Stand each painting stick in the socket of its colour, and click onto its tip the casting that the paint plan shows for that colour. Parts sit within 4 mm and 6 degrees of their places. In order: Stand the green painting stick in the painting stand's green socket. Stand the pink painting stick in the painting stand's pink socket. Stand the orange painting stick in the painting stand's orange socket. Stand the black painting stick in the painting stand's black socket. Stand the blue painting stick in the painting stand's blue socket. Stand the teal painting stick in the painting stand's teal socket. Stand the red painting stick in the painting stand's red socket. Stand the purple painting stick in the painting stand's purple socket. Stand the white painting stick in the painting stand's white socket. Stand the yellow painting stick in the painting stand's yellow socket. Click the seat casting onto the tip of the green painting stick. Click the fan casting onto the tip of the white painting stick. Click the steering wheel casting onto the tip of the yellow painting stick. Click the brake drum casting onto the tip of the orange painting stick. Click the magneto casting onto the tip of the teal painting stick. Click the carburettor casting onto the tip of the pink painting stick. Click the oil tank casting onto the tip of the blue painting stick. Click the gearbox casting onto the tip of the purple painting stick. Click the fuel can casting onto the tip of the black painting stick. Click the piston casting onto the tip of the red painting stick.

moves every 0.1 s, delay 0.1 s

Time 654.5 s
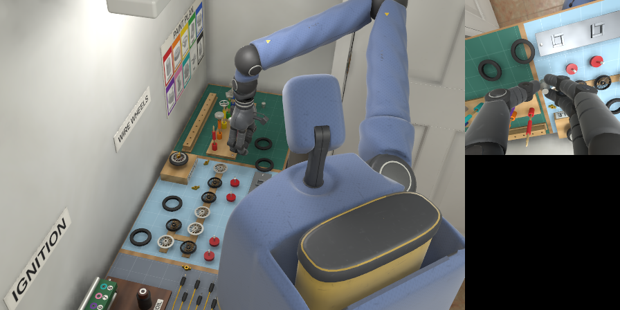C541 R508779593500600500448500415005t500486675i515511676m485514677e609658601

R503462533499498500500
R504473542499497500500t500522489i500485494
R504483547500497500500e505497497
R504492549500497500500
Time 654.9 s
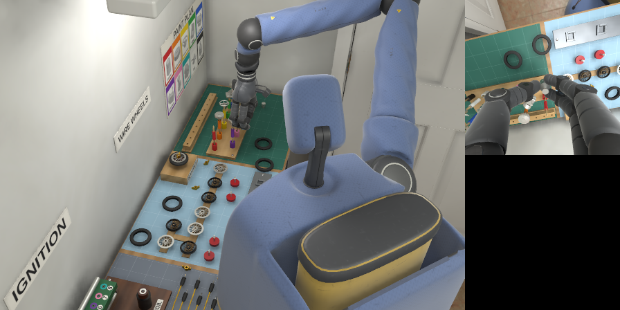C541 R509770609499600498451498413005t500486675i515511677m485514678e614655598

R505495550500497500500
R506498550500497500500
R506499551500497500500t500521490i500486494m500480491e492504504
R505498551501497500500e488502504
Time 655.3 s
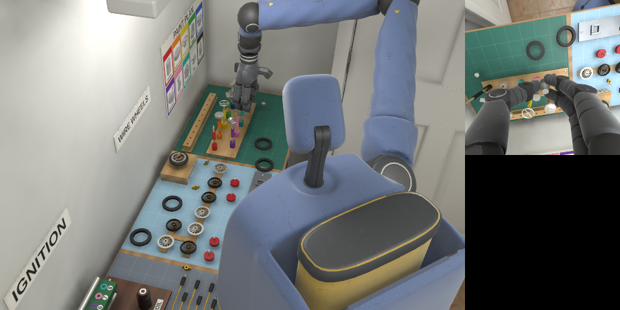C541 R512769632499600496455496411005t500486675i515511677m485514677e613656599

R504497551501497500500e486503505
R505498550501498500500e484505506
R505498550501498500500e481506506
R506499550500497500500e479507506
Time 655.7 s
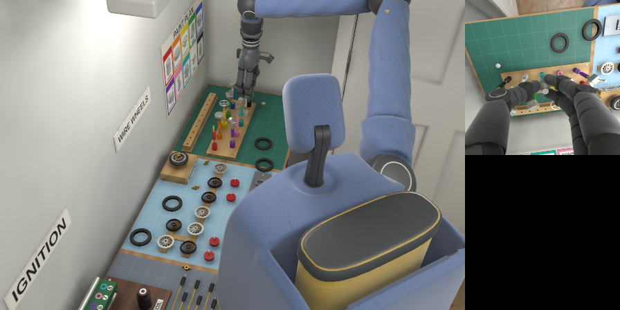C541 R514768657498600495459495409005t500486675i515511677m485514677e606657601

R505498551500497500500t500520490i500487494m500481491e475508507
R505498550501497500500e471509508
R505500546501498500500e470510507
R503506534501498500500
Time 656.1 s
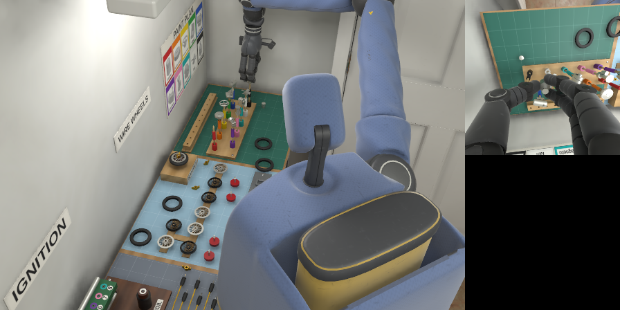C541 R516768678498600494462493408005t500486675i515511677m485514677e595660604

R502511521
R501512509
R500510501
R499506498t500519491i500489495m500482492
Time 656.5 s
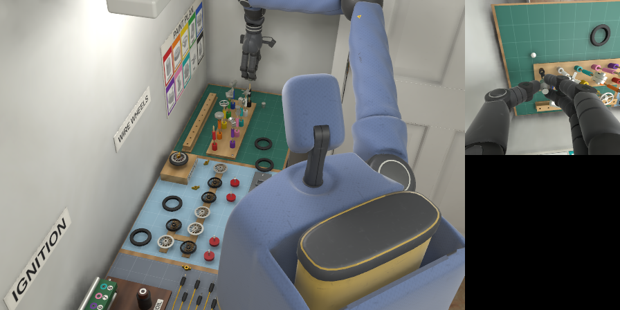C541 R517774682498600494463494407005t500486675i515511677m485514677e592664605

R499504498t500514494i500493497m500486494
hold
R500500499i500492497
Rm500485494
